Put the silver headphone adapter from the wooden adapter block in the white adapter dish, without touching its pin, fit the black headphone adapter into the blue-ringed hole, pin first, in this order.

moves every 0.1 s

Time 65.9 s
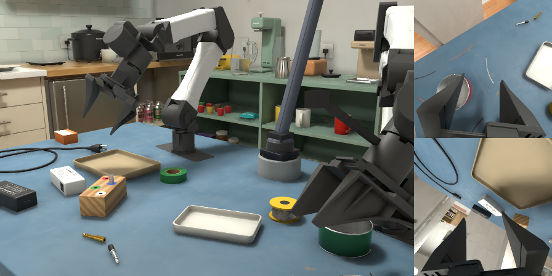C514 R437551490446571454584549478075 L533554370438571468493536593075

R500500500500500500497
R502500496499500499500
R504501490497500498490
R509502479493500495500
R514503466489500492489
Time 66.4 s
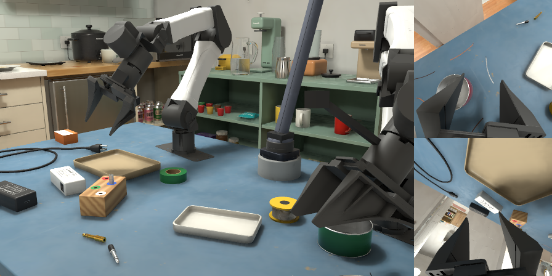C514 R438551486449570451586546476064 L533554370438571468493536593075

R518504455486499489500
R521505448484499487489
R524505444483499486500
R525505442483500486492
R525503444484499487500
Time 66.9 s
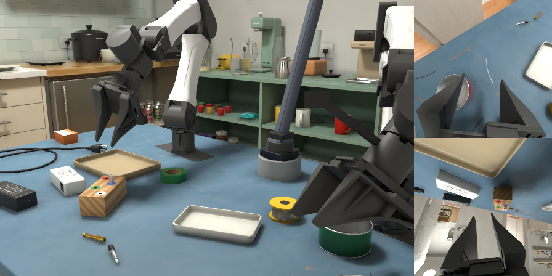C514 R449554459464563432593518467034 L533554370438571468493536593075

R523504448485499487497
R519504459488499489500
R513502470492500492500
R507500482495500496500
hold
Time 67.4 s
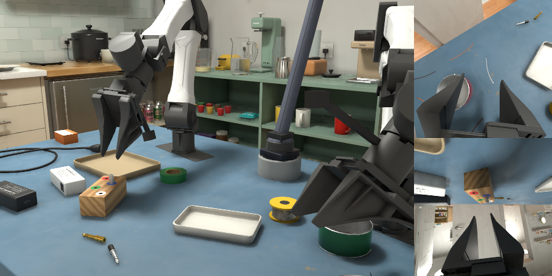C514 R455555444472556422594500466031 L533554370438571468493536593075

hold
hold
R502504496498501498497
R503508493496502496494
R504513490494502494500
R503516489494502494500
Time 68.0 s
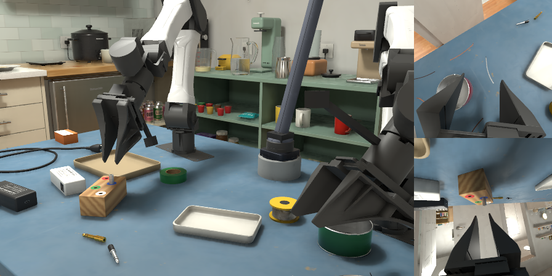C514 R456558442473554420593495465025 L533554370438571468493536593075

R503517491496502496500
R501515494498501499497
R500512497
R499509498
hold
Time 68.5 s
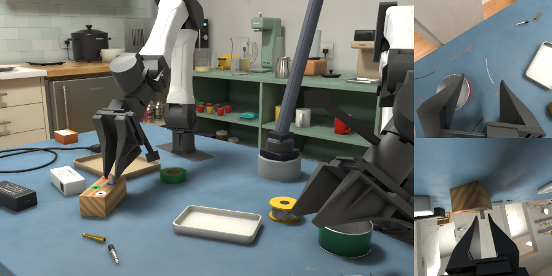C514 R456564439473552419593491463022 L533554370438571468493536593075

hold
hold
R500501500500500500497
R501501500500500500497
R501500500500500500497
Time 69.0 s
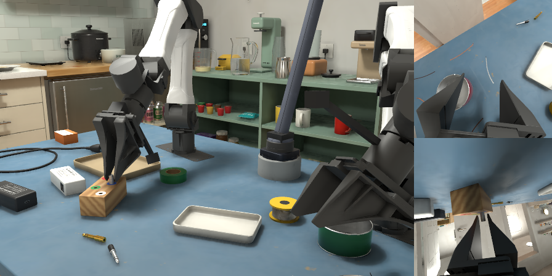C514 R457565439473552419593491463016 L533554370438571468493536593075

hold
R500500499500500500497
hold
R500500500500500500497
hold
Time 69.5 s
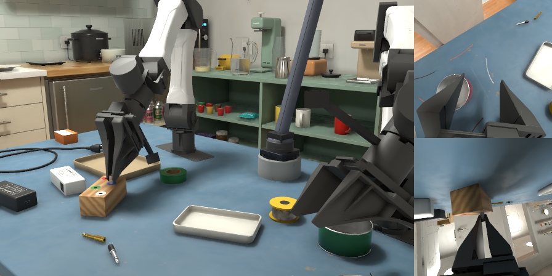C514 R457565439473552419593491463009 L533554370438571468493536593075

R500499500500500500497
hold
hold
R500497500
R500493500
R500488500
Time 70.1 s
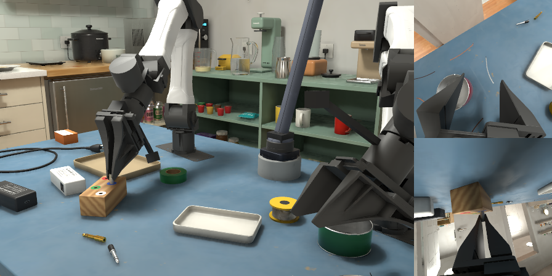C514 R456564439473552419593491463008 L533554370438571468493536593075

R500483500
R502479500500500499500
R503478499501501498500
R507481495503505494500
R513485490506508488500
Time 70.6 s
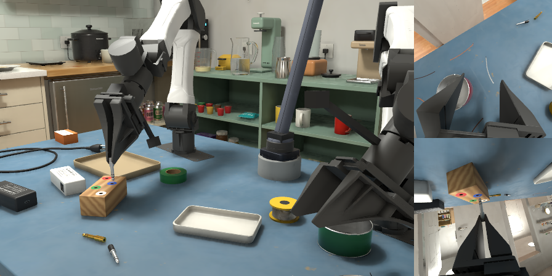C514 R458555438473554420591489461008 L533554370438571468493536593075

R521491485510512482500
R527497482513515477500
R531503482515516475500
R532507483516516474500
R533509484518516474500
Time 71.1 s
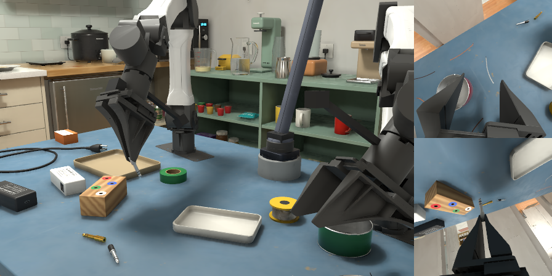C514 R470554430481577439572468438008 L533554370438571468493536593075

R533510484518517474500
R533511485518517474500
R533512486518517474500
R533512485519517474500
R532512485519517475500
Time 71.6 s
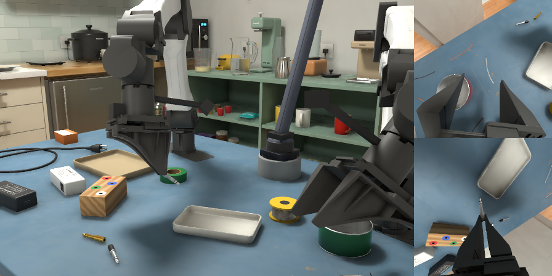C514 R484558423502593463541465416008 L533554370438571468493536593075

R532513484520518476500
R533513483520518477500
R533514482520518478500
R531516483520517480500
R526518486517514484500
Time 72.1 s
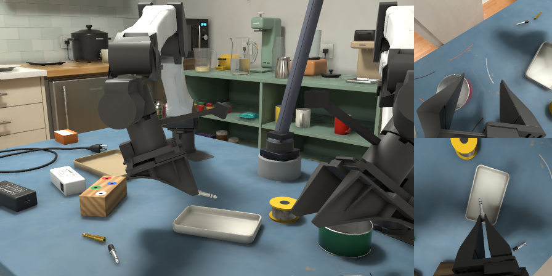C514 R499564414532594487504485401008 L533554370438571468493536593075

R520517489512510489500
R512513494507505494500
R506510497504502497500
hold
hold
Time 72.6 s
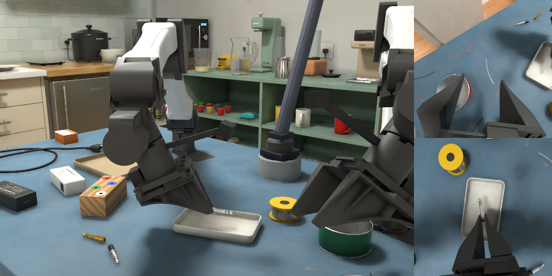C514 R505571410543590496491500400008 L533554370438571468493536593075

hold
R502504501
R503507501
R503511501500501500500
R503511500
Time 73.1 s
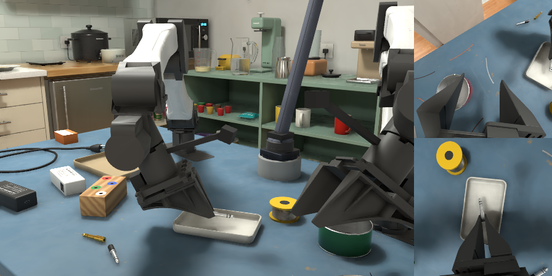C514 R506573411543590496491500400008 L533554370438571468493536593075

R504510500499500500500
R503508500499500500511
R502505500
R501502500
hold
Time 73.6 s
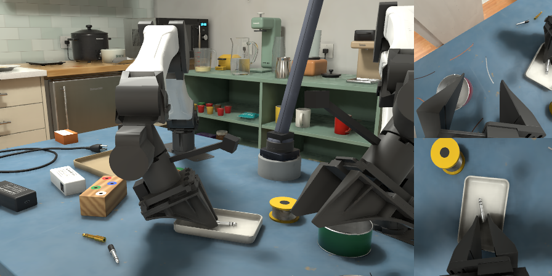C514 R507577411544590495490499400019 L533554370438571468493536593075

hold
R500497500
R499493500500500501500
R496486499497497502500
R493481498494494504500
R488479496489488507500
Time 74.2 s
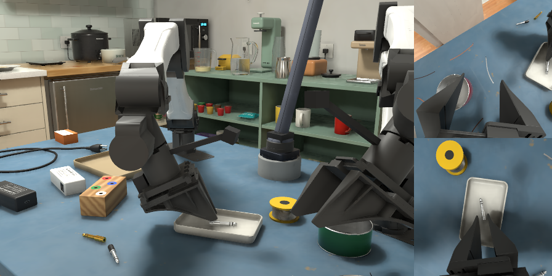C514 R506572410542591493494496400019 L533554370438571468493536593075

R483482494484483509503
R478487492480479512500
R475491491479476515500
R474494489478475517500
R474496488479475517500
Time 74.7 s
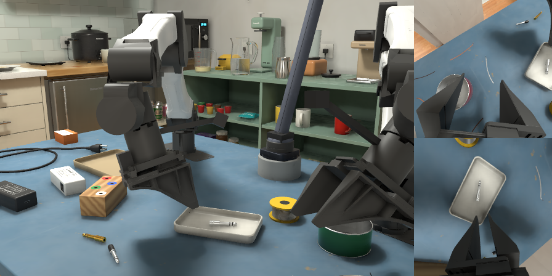C514 R496567407528593478530469410022 L533554370438571468493536593075

R474497486479475518500
R474499485480475519503
R474499485481475520500
R474499485482475520500
R474499485482474521500
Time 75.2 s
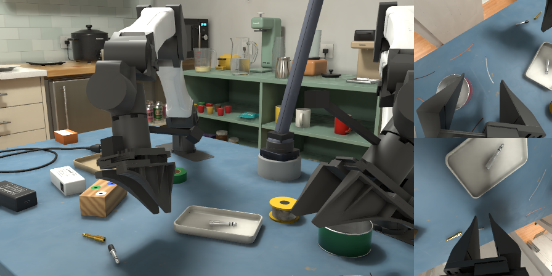C514 R484566401513589457573462443025 L533554370438571468493536593075

R474500485482474521500
R474500485483474521500
R474499485484474520503
R476499486485475519500
R478498489487477517500
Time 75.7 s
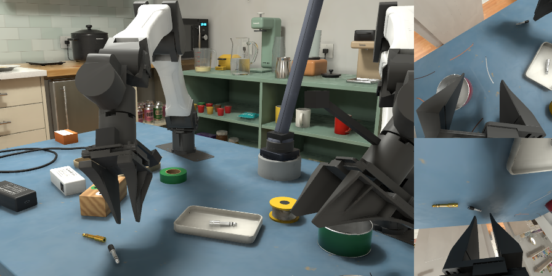C514 R473566394507579440596479483028 L533554370438571468493536593075

R483498492490482513500
R489499494494487508500
R495499497497493504500
R498499498
hold
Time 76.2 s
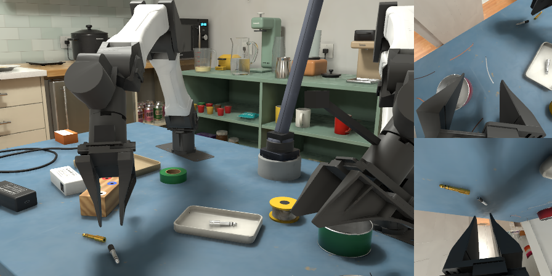C514 R467566392509573432600495507028 L533554370438571468493536593075

R500499499499500500500
R500500500
hold
hold
R499504499499499500497
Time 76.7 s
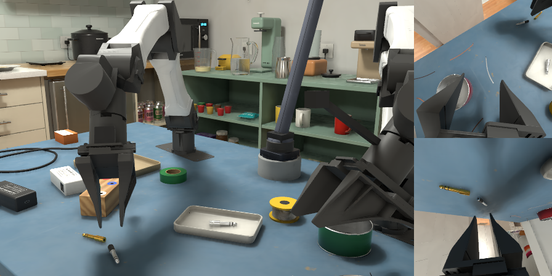C514 R467566392509573432600495508028 L533554370438571468493536593075

R499509499499499500497
R500516499499499499496
R500520499499499499500
R499519499
R499515499499499500500
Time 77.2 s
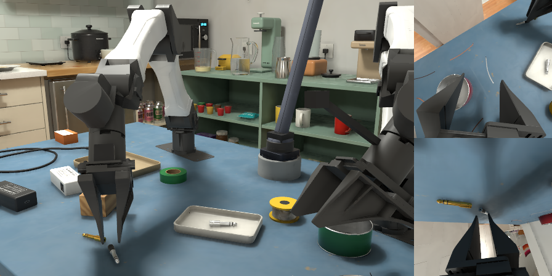C514 R467574391510572431599494509022 L533554370438571468493536593075

R500511500
R500508500
R500505500
hold
hold
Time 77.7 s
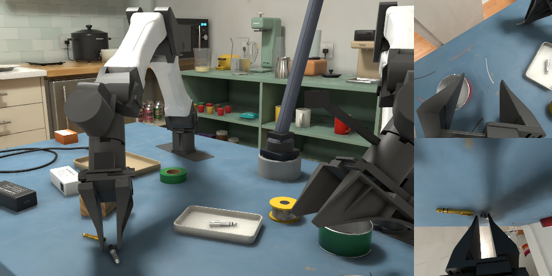C514 R467576391511572431599494509022 L533554370438571468493536593075

R500501500500500500496
hold
R500501500500499500496
hold
R501501500500500500496
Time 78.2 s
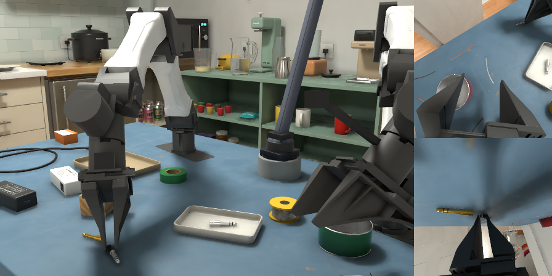C514 R467576391511571431599494510009 L533554370438571468493536593075

hold
R499501500500500500497
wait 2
R501498500
R500493501
R499487504502498503500
